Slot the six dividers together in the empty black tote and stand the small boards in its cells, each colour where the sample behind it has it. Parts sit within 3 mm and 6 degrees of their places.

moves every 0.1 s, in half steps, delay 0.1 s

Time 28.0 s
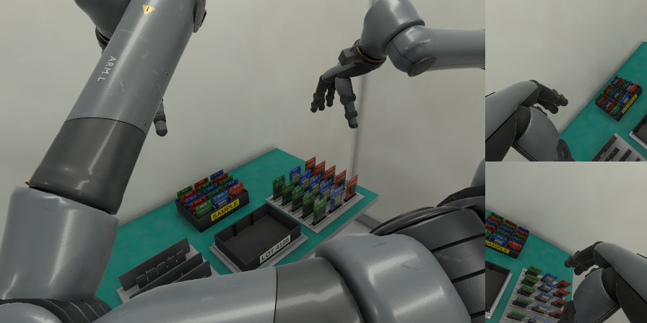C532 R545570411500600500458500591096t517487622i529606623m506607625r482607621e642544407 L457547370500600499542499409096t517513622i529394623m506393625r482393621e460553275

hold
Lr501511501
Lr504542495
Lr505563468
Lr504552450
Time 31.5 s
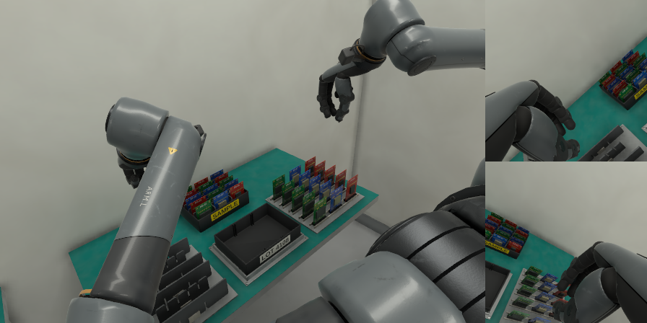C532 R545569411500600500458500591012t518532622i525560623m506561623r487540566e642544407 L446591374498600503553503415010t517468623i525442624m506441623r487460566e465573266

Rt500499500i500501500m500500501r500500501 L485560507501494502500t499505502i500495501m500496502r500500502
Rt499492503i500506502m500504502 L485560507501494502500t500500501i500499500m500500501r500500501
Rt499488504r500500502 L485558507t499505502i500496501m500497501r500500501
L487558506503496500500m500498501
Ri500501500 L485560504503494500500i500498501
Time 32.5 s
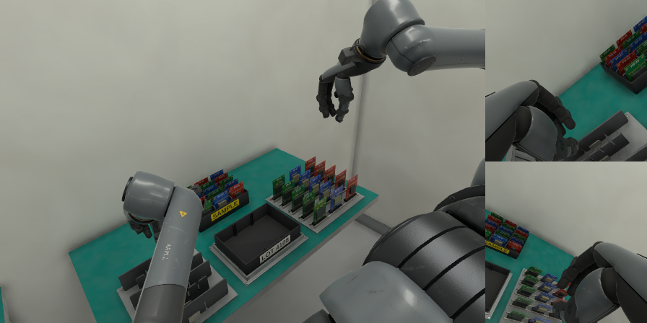C532 R545569411500600500458500591017t517530624i525564625m506564624r487540567e642544407 L438624378496600505560506421012t517467624i525439625m506439625r487460566e470586267

L493560504
L494558502500498500500
L497554503
L498538501
hold
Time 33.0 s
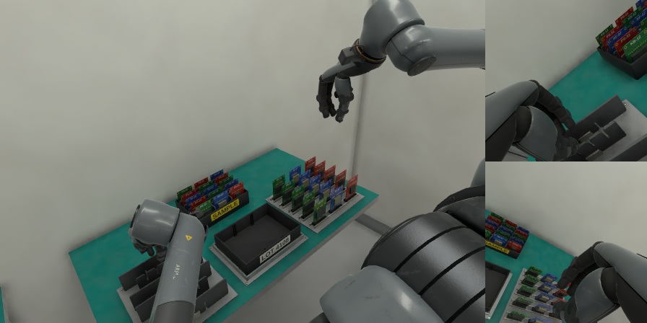C532 R545569411500600500458500591017t517530624i525564625m506564624r487540567e642544407 L436640379496600505562506422012t517467624i525439625m506439625r487460566e473592269

hold
hold
hold
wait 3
L500526497t500496500i500504500m500504500
L501550494t500494500i500505500m500505500
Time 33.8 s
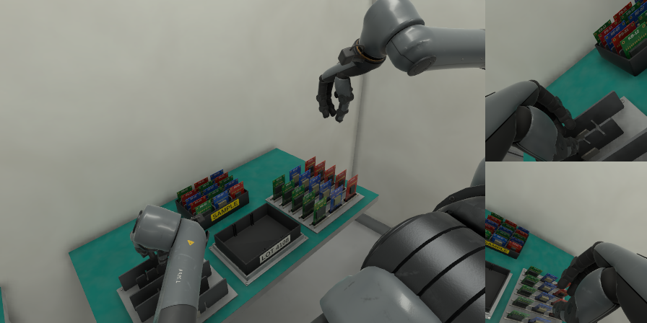C532 R545569411500600500458500591017t517530624i525564625m506564624r487540567e642544407 L436642379496600505562507422012t517467624i525439625m506439625r487460566e473593269

L501542494i499506500m500506500
L500516500t500495500i499506500m500506500
L500502500t500495500i500505500m500505500
L500500500t502487495i500506497m500505496r500500499
Lt504474488i499511494m500510493r500500497
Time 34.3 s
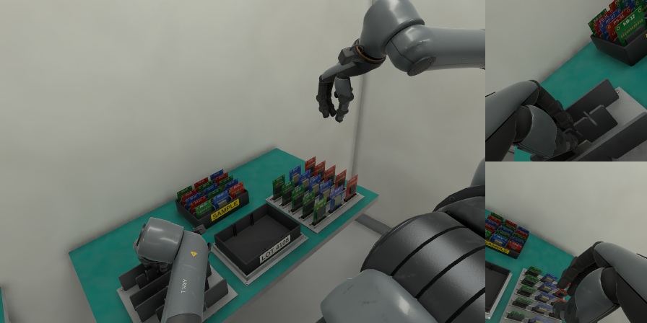C532 R545569410500600500458500591017t517530624i525564625m506564624r487540567e642544407 L436649378496600505562507422000t516462624i524446625m506446626r487460566e475596269

L500496500t505465481i499516491m500515490
L500472500t505468482r500500497
L500442500503500500500t505468483i499518492m500517491r500500497
L504414502502502499500
L511404504500506500500r500500497
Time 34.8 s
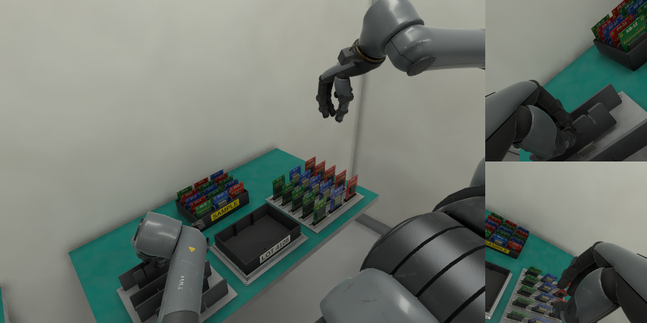C532 R545569411500600500458500591017t517530624i525564625m506564624r487540567e642544407 L436643378496600506562507422000t516458623i524445624m506446624r487460562e474594268

L529432513498520501500e479462497
L549472522500532500500r500499497e484472500
R500500500 L556494527500538500500e489484506
L559500527499540498500
L559498527500540500500r500499499
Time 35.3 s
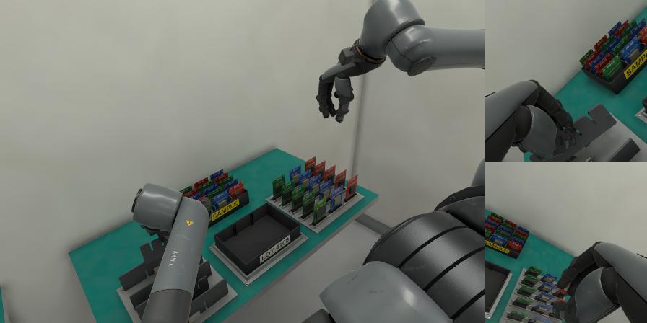C532 R545569410500600500458500591017t517530624i525564625m506564624r487540567e642544407 L443629381496600507548508413000t516459623i524446625m506446624r487459559e470586268

L559498527500540500500
L559500527500540500500
L559500527500538500500
L559500527502538499500
L559500527500538497500
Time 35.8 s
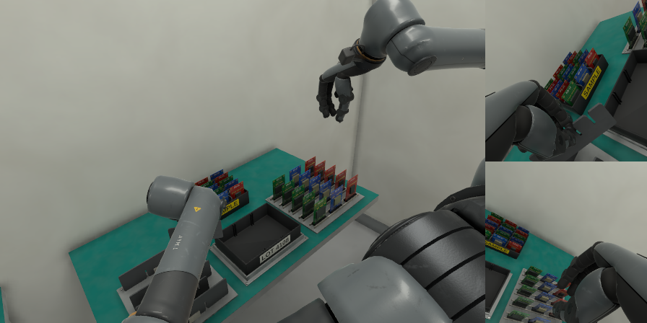C532 R545569410500600500458500591017t517530624i525564625m506564624r487540567e642544407 L461629389498600507510507401000t516459623i524446625m506446624r487458557e467584272

L559500527499538498500
L559500527500540500500
L559500527500540500500
L559498527500540500500
L559498527500538500500
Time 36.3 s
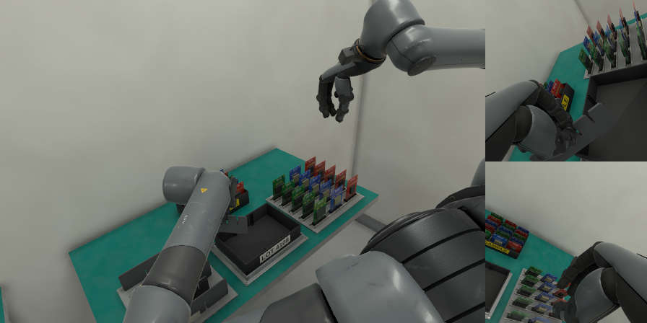C532 R545569410500600500458500591017t517530624i525564625m506564624r487540567e642544407 L475629396501600507477507403000t516459623i524446625m506446624r487458557e466584281

L557500525499538498500
L559500527499538498500
L559500527500538500500
L559500527500540500500
L557504525500538500500
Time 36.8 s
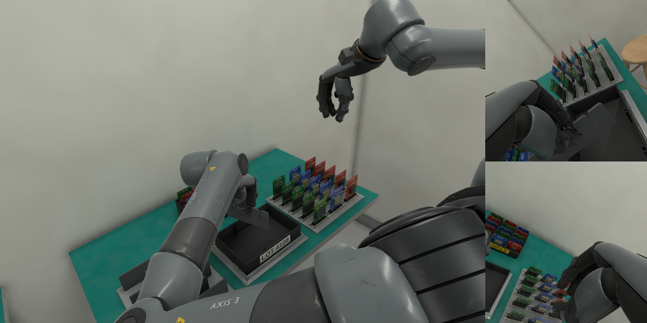C532 R545569410500600500458500591017t517530624i525564625m506564624r487540567e642544407 L492629404504600505441507419000t516459623i524446625m506446624r487458557e467585295

L548514520500532500500
L537522516500524500500
L520516509502512499500
L505506503502504499500t506469483r500499499
hold
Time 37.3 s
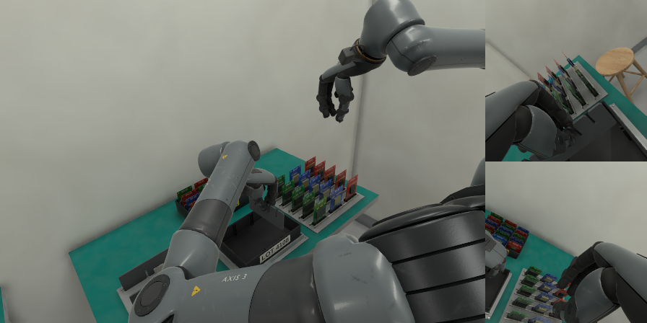C532 R545569411500600500458500591017t517530624i525564625m506564624r487540567e642544407 L504632409505600504423507437000t516459623i524446625m506446624r487458557e471588306

hold
hold
hold
hold
hold
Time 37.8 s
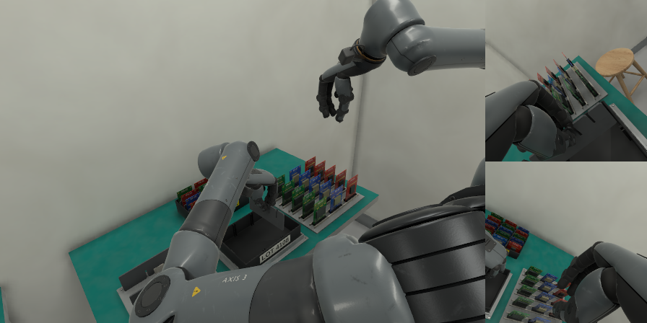C532 R545569411500600500458500591017t517530624i525564625m506564624r487540567e642544407 L504633409506600505422507438000t517459623i524445625m506446624r486457556e471588306

hold
hold
hold
hold
L499506493510504500500
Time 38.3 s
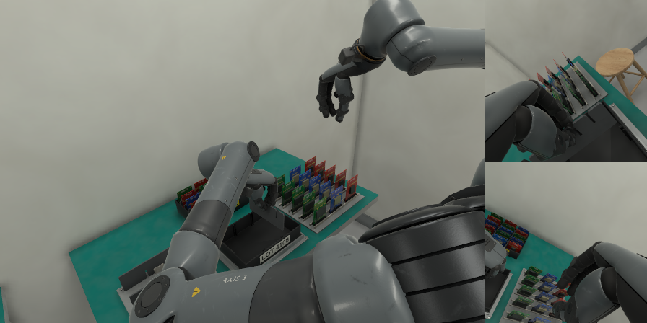C532 R545569411500600500458500591017t517530624i525564625m506564624r487540567e642544407 L504633409506600505422507438000t517459623i524445625m506446624r486457556e471588306

L497512487522508498500
L498516488
L499516496507502499500
L501516502
L501514502
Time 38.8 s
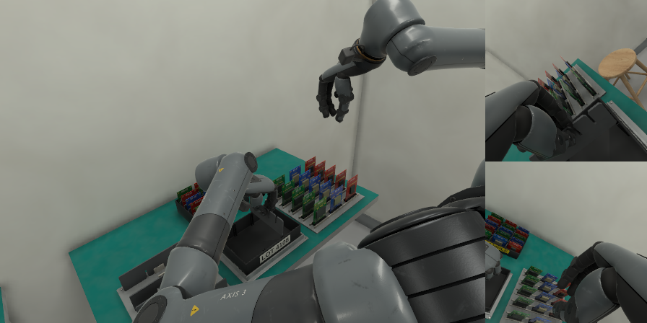C532 R545569410500600500458500591017t517530624i525564625m506564624r487540567e642544407 L503636407507599515420515442000t517459623i524445625m506446624r486457556e471590300

L502508499
L500504497497500500500
L499504498493500495500t506469484i498519491
L498508504490500490500
L497514505492500494500
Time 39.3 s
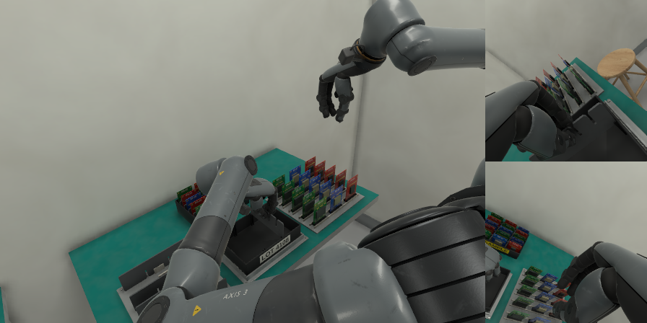C532 R545569410500600500458500591017t517530624i525564625m506564624r487540567e642544407 L503638407508599514420514441000t517459623i524445625m506446624r486457556e471591301

L498522504
L500530500
L502532499
L500530500
L500524500
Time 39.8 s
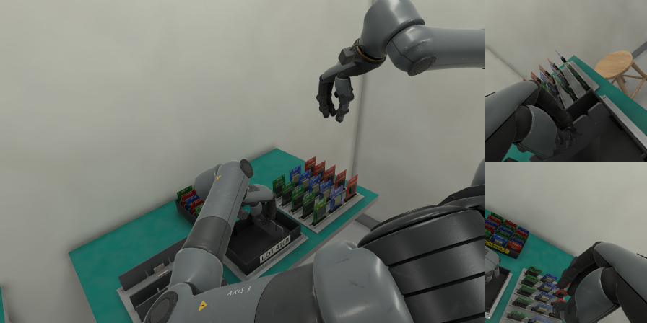C532 R545569410500600500458500591017t517530624i525564625m506564624r487540567e642544407 L503645408511599509421515441000t517459623i524446624m506446624r486457556e473593303

L500516500
L500510500
L500504500
hold
hold
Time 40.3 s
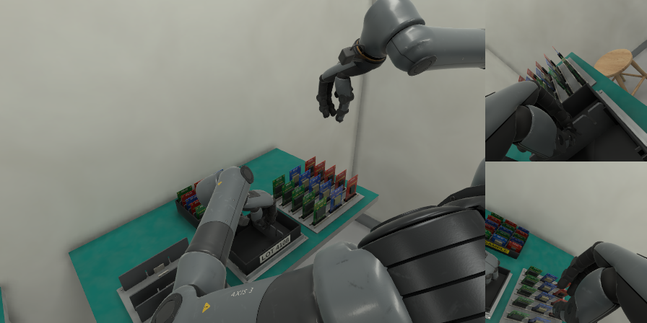C532 R545569410500600500458500591017t517530624i525564625m506564624r487540567e642544407 L503648408511599510421515441000t517459623i524446624m506446624r486457556e474594304

hold
hold
hold
hold
hold
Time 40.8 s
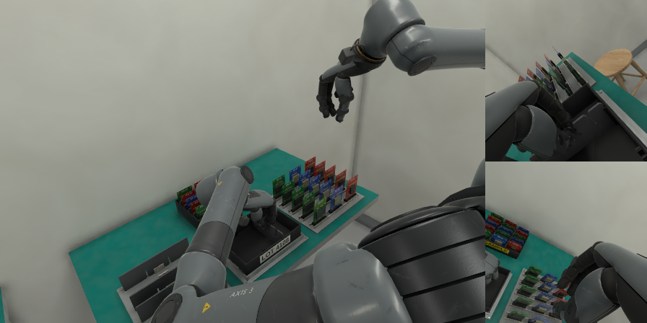C532 R545569410500600500458500591017t517530624i525564625m506564624r487540567e642544407 L503648408511599510421515441000t517459623i524446624m506446624r486457556e474594304

Lt503480492i499512495m500510495
L500500500t501497499i500502499m500502499
Lt500501500i500499500m500499500
Lt500501500i500498500m500498500
L500500500t500501500i500498500m500498500
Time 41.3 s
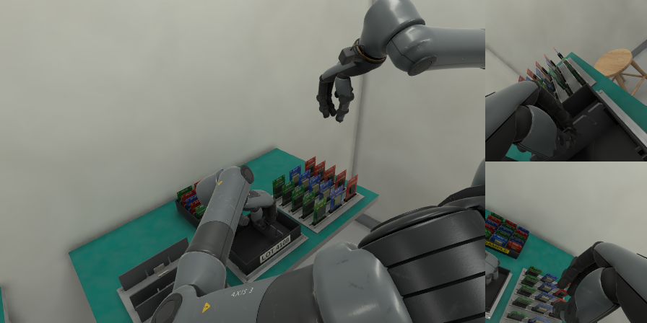C532 R545569410500600500458500591017t517530624i525564625m506564624r487540567e642544407 L503648408511599509421515441000t517461623i524445625m506445625r486457556e474594304

L500496500t500502500i500498500m500498500
L500478500t500503500i500497500m500497500
L499462498500498500500
L492456491500492500500t500502500i500499500r500502504
L482460481499482498500t500502500r500503506
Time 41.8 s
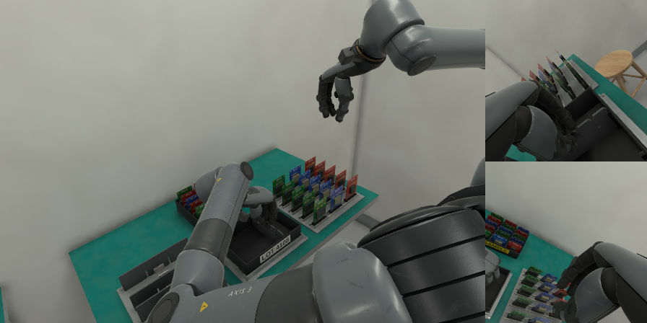C532 R545569411500600500458500591017t517530624i525564625m506564624r487540567e642544407 L503644408511599509421515440007t517464623i525441625m506441625r486457556e473593303

L470474467499472498500r500502507
L461488459497466500500r500501506
L457498455497462500500r500500504
L457500458498460501500r500500503
L460502458498460501500e492482431
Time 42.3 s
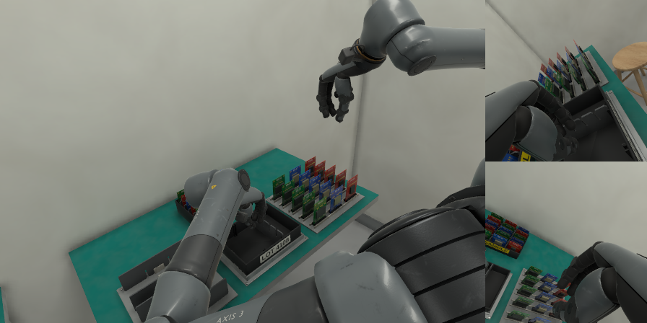C532 R545569410500600500458500591017t517530624i525564625m506564624r487540567e642544407 L494638399509599510439514422009t516466623i525441625m506441625r487460565e469590288

L460500458497462500500
L459500456497462500500
L459500456498462501500
L457502455498460501500
L457500458497460500500
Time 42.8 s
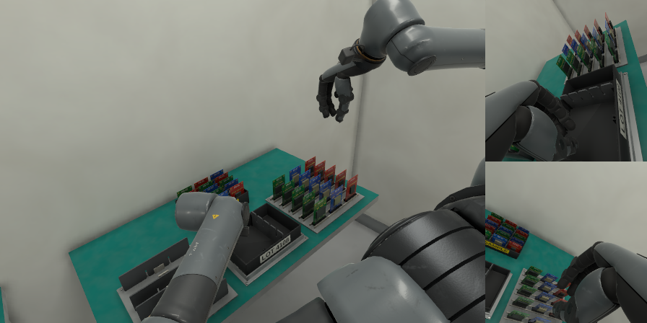C532 R545569411500600500458500591017t517530624i525564625m506564624r487540567e642544407 L483638388505599511471512405009t516466623i525441625m506441625r487460567e469586271

L458500459497462500500
L459502456498462501500
L459502456498460501500
L459500456497460500500
L457500458497462500500
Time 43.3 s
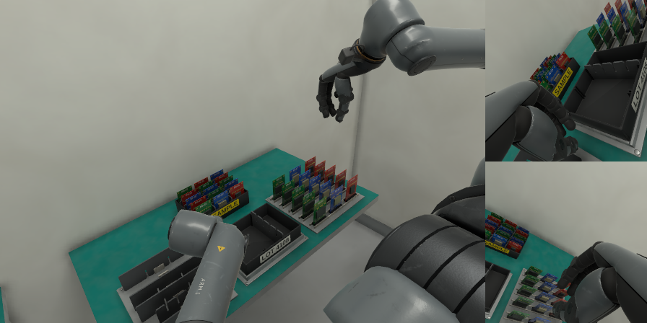C532 R545569411500600500458500591017t517530624i525564625m506564624r487540567e642544407 L472638376501599510508510401009t516466623i525441625m506441625r487460567e474587257

L457500458497462500500
L460502458498460501500
L460502458498460501500
L459502456497462500500
L461504459497464500500
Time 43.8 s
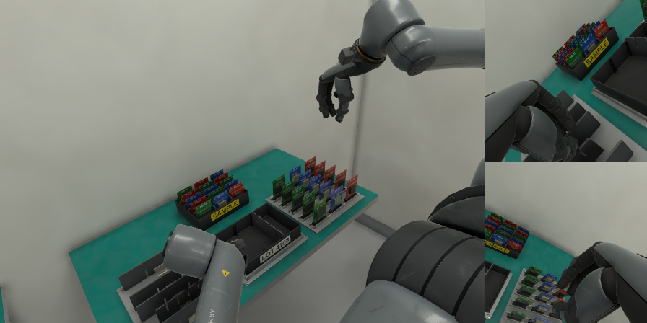C532 R545569411500600500458500591017t517530624i525564625m506564624r487540567e642544407 L460638364498600508543508410009t516466623i525441625m506441625r487460567e481591249

L469516469498470501500
L478524479498480501500
L490518490498490501500
L497506497
hold
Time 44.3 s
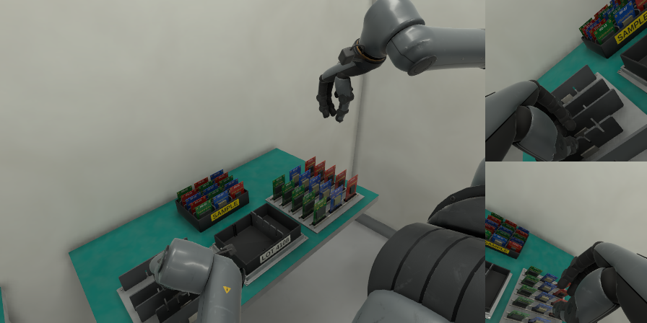C532 R545569410500600500458500591017t517530624i525564625m506564624r487540567e642544407 L453642357496600506562507422009t516466623i525441625m506441625r487460567e487595246

hold
L501522502t500496500i500505500m500505500
L501544502
L500536500t500496500i499506500m500505500
L500514500t500496500i500505500m500505500
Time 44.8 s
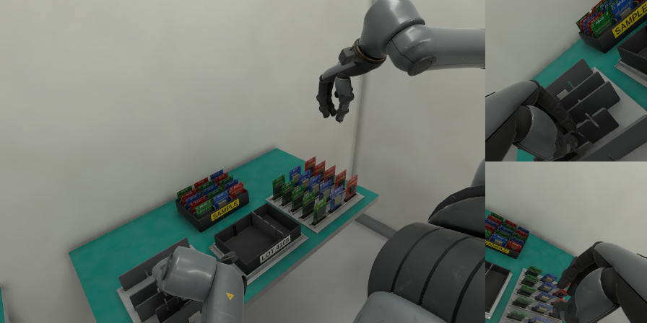C532 R545569410500600500458500591017t517530624i525564625m506564624r487540567e642544407 L453648357496600506562507422002t516463623i524445625m506445625r487460567e488597247

Lt501494498i500503498m500503498
Lt503481492i499509495m500508495r500500497
Lt505469484i499515492m500514491
L500496500t505468483i499517492m500515491r500500497
L500474500r500500497
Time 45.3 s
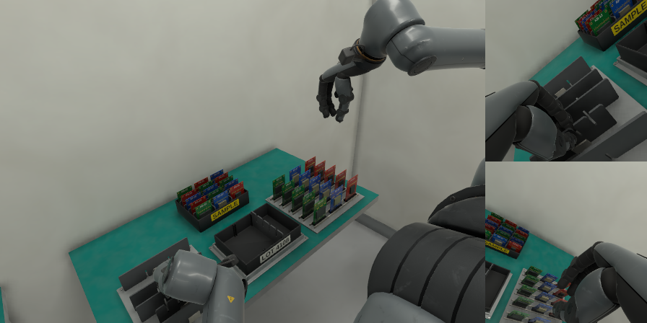C532 R545569410500600500458500591017t517530624i525564625m506564624r487540567e642544407 L453649357496600506562507422000t517460622i524446624m506447624r487460564e488598247

L501446502i499518492m500516491r500500497
L501418502t505470484r500500497
L504406502500504500500r500500497
L514432514500516500500
L524466526500530500500r500499497
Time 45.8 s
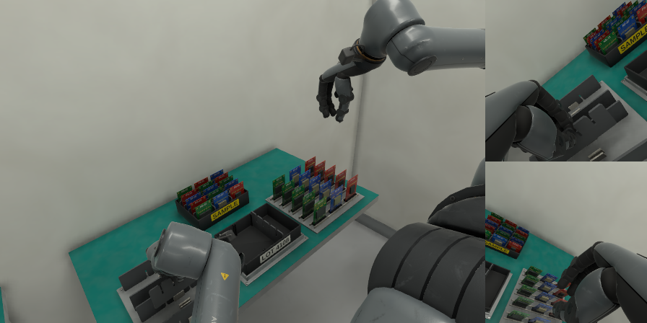C532 R545569410500600500458500591017t517530624i525564625m506564624r487540567e642544407 L454631358495600506560508421000t516460622i524446624m506447624r487460560e485593246

L527486532502536499500
L530496533502536499500
L530500533503536500500r500499499
L530500533503538500500
L531500531502538499500
